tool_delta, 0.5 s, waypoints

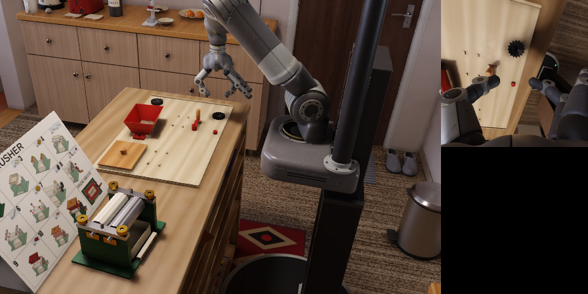R 16 744 1573, 3 100 -2, 100 -3 -7, 56, tips 0 -41 165, 30 125 157, 0 39 167, -30 125 157. Base. Camera 877, 2 53 85, 100 -4 0

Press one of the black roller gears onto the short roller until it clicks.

R543506587500501514501t500499500i500500500m500500500r500499500 B500500500
